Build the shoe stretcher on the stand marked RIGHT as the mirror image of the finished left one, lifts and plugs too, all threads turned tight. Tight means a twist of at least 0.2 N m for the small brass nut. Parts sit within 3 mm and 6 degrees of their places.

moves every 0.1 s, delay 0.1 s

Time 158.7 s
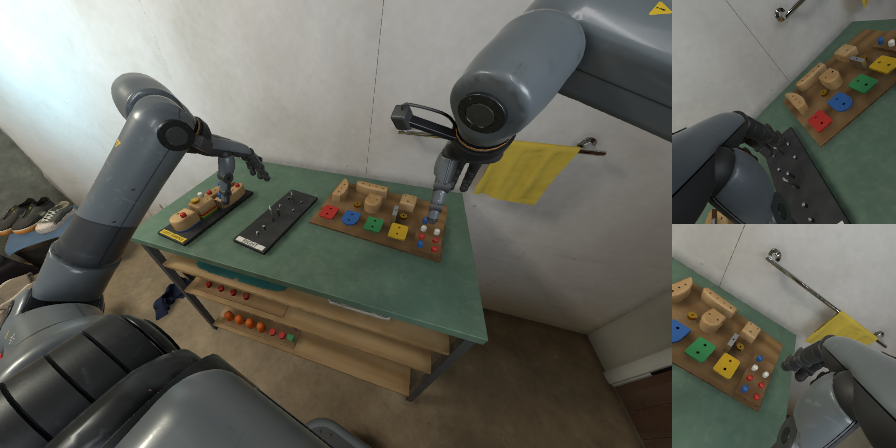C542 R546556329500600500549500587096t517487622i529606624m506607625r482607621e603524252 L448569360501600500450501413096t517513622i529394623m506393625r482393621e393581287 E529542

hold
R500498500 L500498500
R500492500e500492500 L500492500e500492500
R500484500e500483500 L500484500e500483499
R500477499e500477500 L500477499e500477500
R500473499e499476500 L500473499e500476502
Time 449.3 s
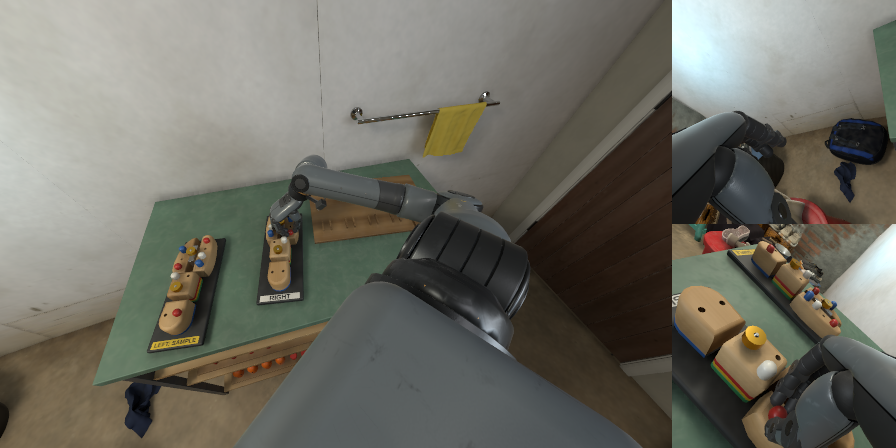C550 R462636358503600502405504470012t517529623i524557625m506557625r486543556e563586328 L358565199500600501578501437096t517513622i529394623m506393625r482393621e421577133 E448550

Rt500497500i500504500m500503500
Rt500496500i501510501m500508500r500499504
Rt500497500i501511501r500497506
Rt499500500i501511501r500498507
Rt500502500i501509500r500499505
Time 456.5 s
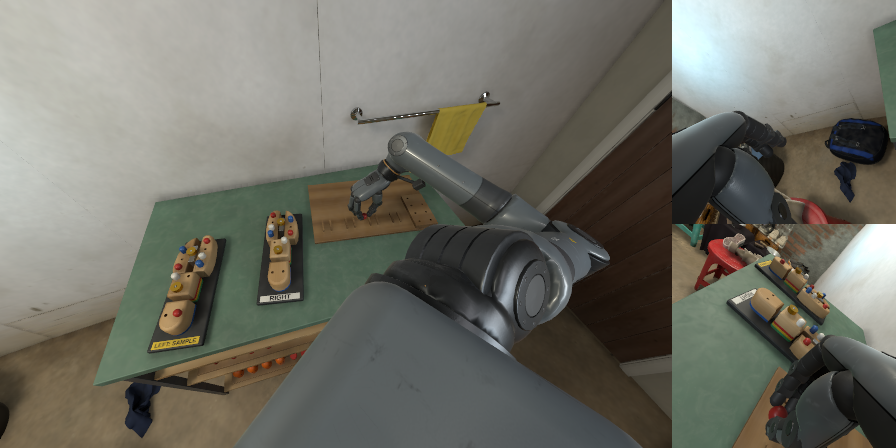C550 R515621359500600500403500476010t517530623i524557625m506557624r486542556e592577300 L358565199500600501578501437096t517513622i529394623m506393625r482393621e421577133 E448550

R444500471500492501500
R445501470500492501500
R445502468500492501500
R446503467500493501500
R447504466500493501500
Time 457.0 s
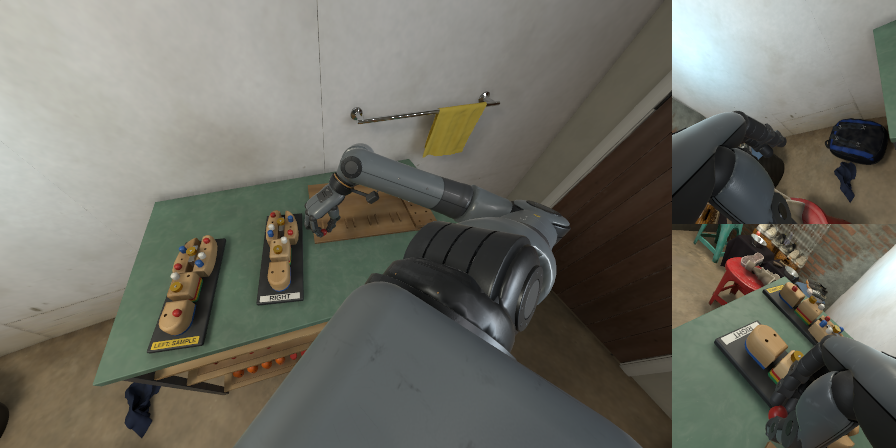C550 R485621343500600499407499462010t517530623i524557625m506557624r486542556e583577315 L358565199500600501578501437096t517513622i529394623m506393625r482393621e421577133 E448550

R448506465500494501500
R452509465501495501500
R456511467501495501500
R467512474500496501500
R479513483
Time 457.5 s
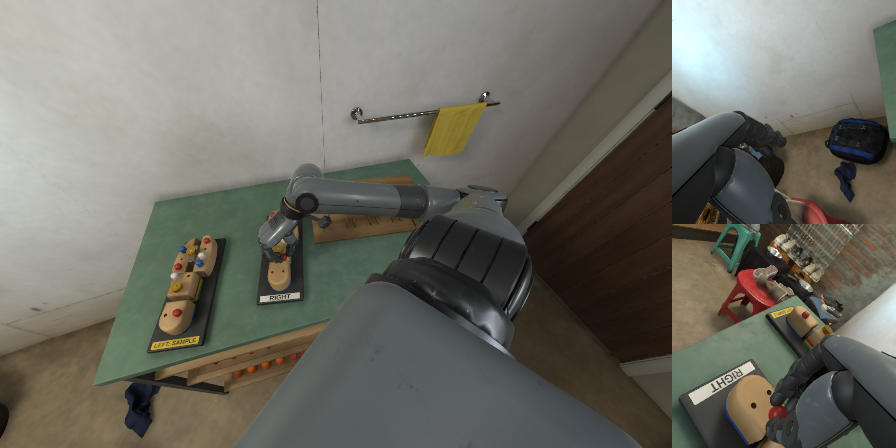C550 R459626325500600500412500452010t517530623i524557625m506557624r486542556e566582327 L358565199500600501578501437096t517513622i529394623m506393625r482393621e421577133 E448550

R490509492500499501500
R497504498
hold
hold
R500500500
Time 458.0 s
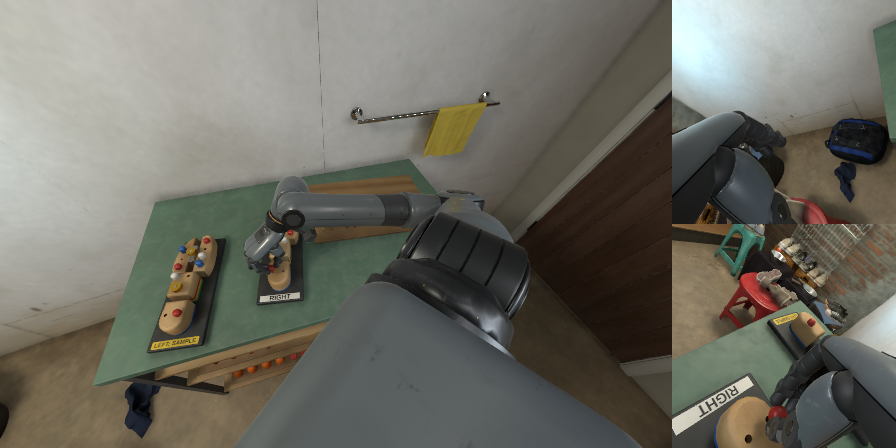C550 R455629322499600499413499451010t517530623i524557625m506557624r486542556e564585327 L358565199500600501578501437096t517513622i529394623m506393625r482393621e421577133 E448550

hold
R500501500501500499500
R498503500502500497500
R498505500503500497500
R499505500
R500505499
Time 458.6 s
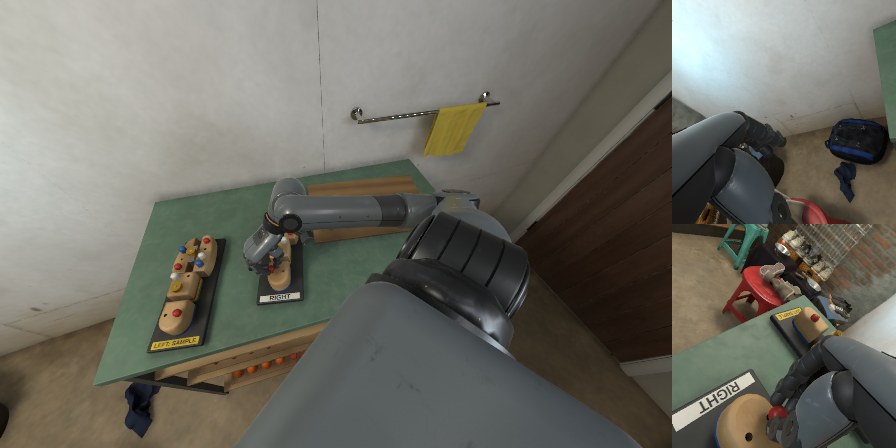C550 R455631322503600502413504451010t517530623i524557625m506557624r486542556e562585328 L358565199500600501578501437096t517513622i529394623m506393625r482393621e421577133 E448550

R500506499
R500506500
R500506500
R500504500
R500502500
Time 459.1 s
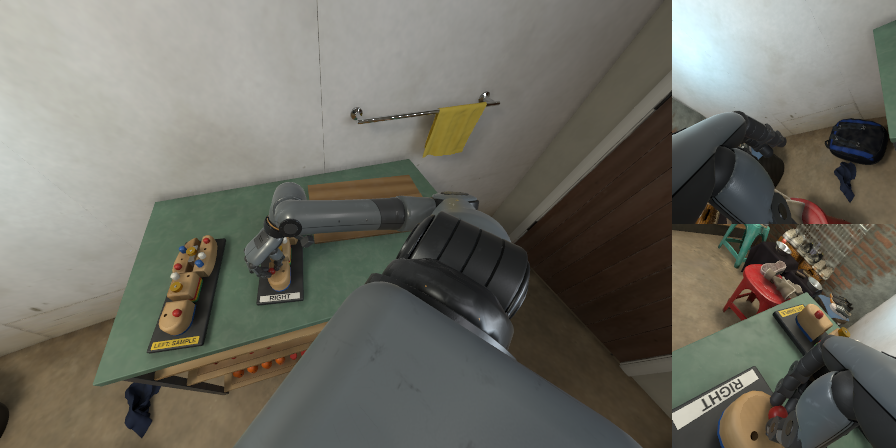C550 R455633321502600503413503451010t517530623i524556625m506557624r486542556e562586328 L358565199500600501578501437096t517513622i529394623m506393625r482393621e421577133 E448550

Rt501511497i500495499r500501500
hold
R500500500
hold
hold
hold
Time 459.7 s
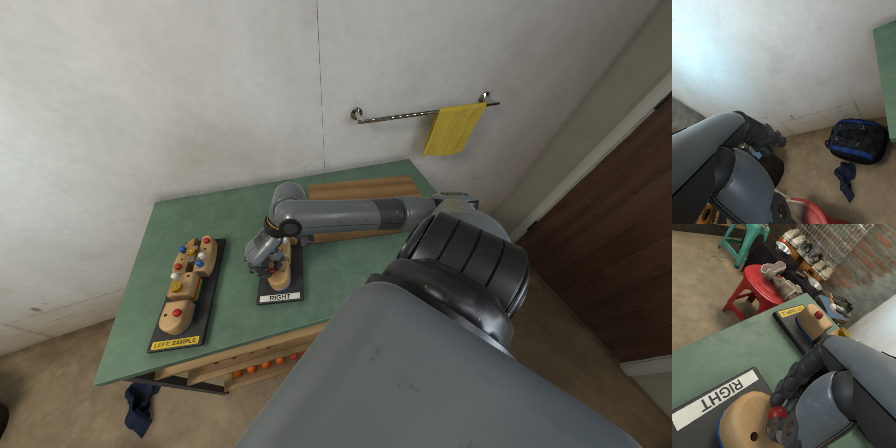C550 R455633321502600502413503451010t516530623i524556625m506557624r486543556e562586328 L358565199500600501578501437096t517513622i529394623m506393625r482393621e421577133 E448550

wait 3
Rt501505499i500498499m500498499
Rt500499500i500501500m500501500
hold
Rt500499500i500502500m500502500
Rt500498500i500503500m500502500
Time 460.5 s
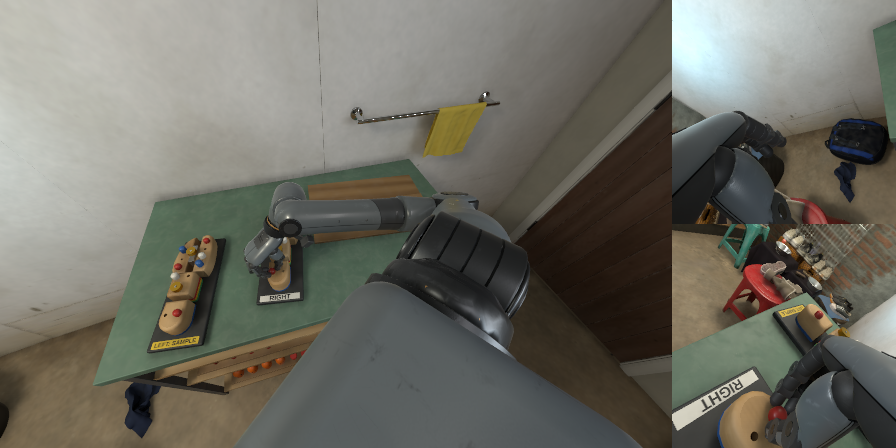C550 R455633321502600502413503451013t516528624i524557625m506558624r486543556e562586328 L358565199500600501578501437096t517513622i529394623m506393625r482393621e421577133 E448550

Rt500497500i500504500m500504500
Rt500495500i501511500m500507500r500498504
Rt500498500i501512500r500499505
Rt500501500i501511499r500499505
Rt501503500i500505500r500499506
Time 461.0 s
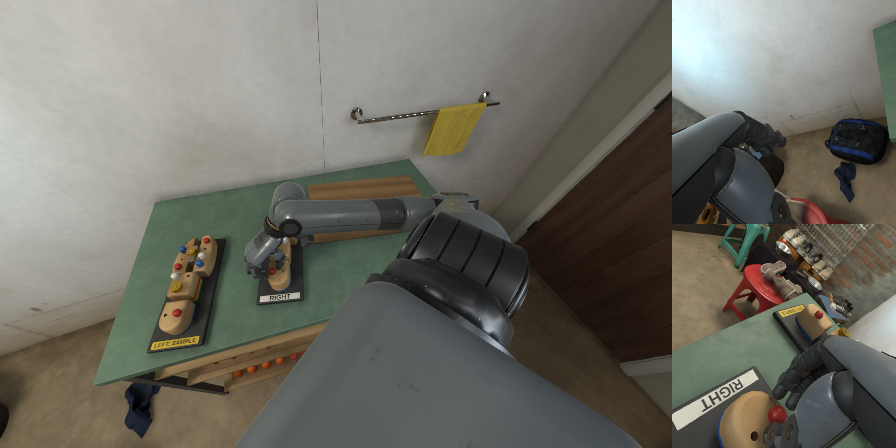C550 R455633321502600502413503451026t516525624i526569625m506565624r487542561e562586328 L358565199500600501578501437096t517513622i529394623m506393625r482393621e421577133 E448550

R501495500i500498500
R501488500i500496500r500499504
R500477504t500501500
R498465509i500498500
R495459522499500500500
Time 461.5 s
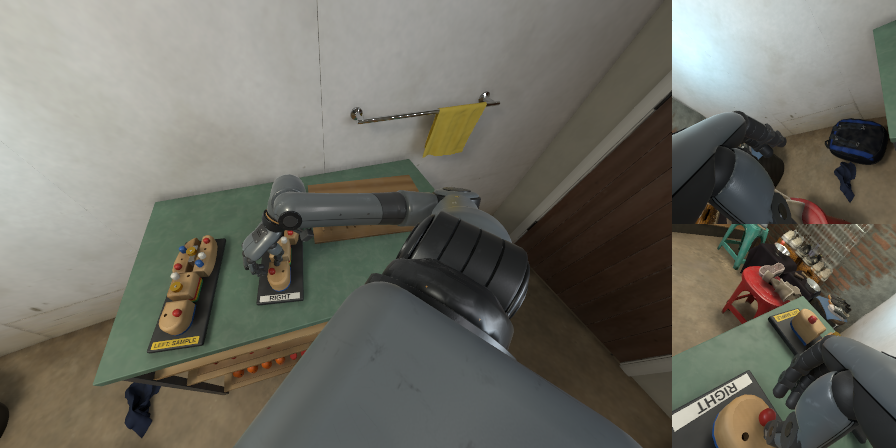C550 R455624323502600503413503451022t517527624i525567624m506566624r487540566e562583330 L358565199500600501578501437096t517513622i529394623m506393625r482393621e421577133 E448550

R493460537498500501500
R491465551
R490474558499500501500
R489482560499500501500
R489488559
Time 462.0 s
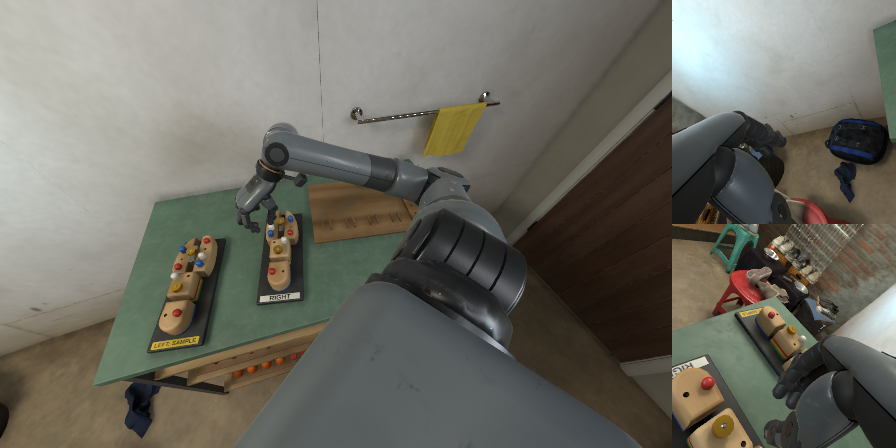C550 R450607349500600500413500451022t517528624i525566625m506566624r487540566e553577338 L358565199500600501578501437096t517513622i529394623m506393625r482393621e421577133 E448550

R491493550499500501500
R494496538
R497499522
R499499509
hold
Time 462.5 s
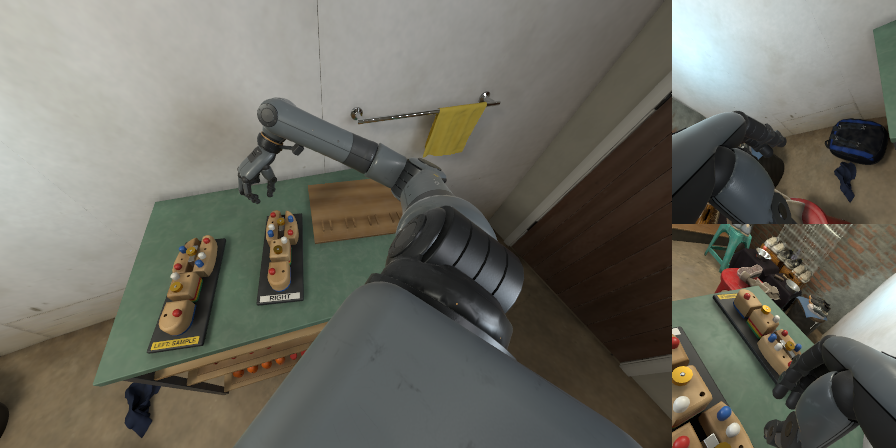C550 R447605366500600499413499451022t517528624i525566625m506566624r487540566e544575341 L358565199500600501578501437096t517513622i529394623m506393625r482393621e421577133 E448550

hold
hold
hold
hold
hold
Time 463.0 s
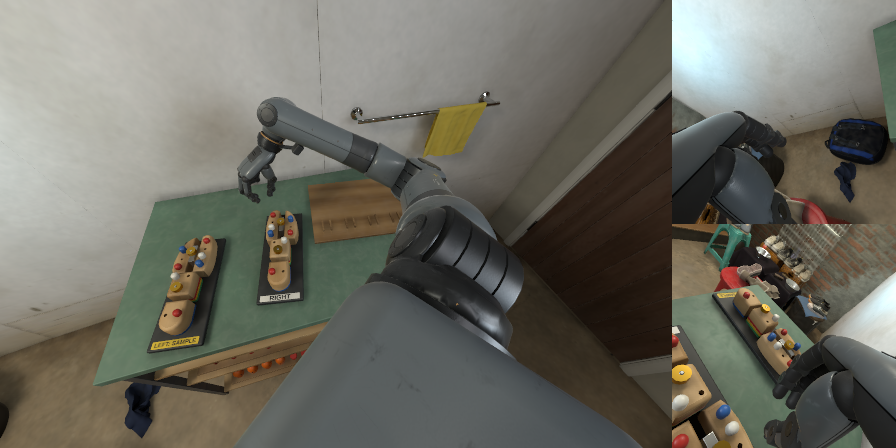C550 R447605366499600499413499451022t517528624i525566625m506566624r487540566e544575341 L358565199500600501578501437096t517513622i529394623m506393625r482393621e421577133 E448550

hold
hold
hold
hold
hold
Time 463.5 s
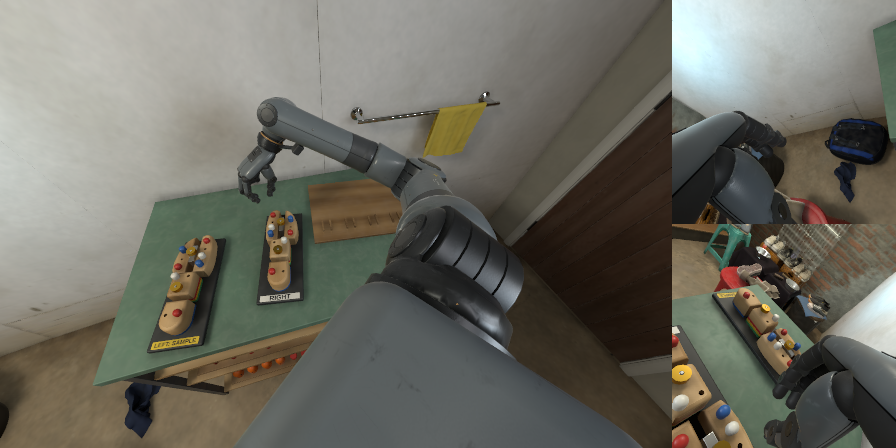C550 R447605366499600499413499451022t517528624i525566625m506566624r487540566e544575341 L358565199500600501578501437096t517513622i529394623m506393625r482393621e421577133 E448550

done
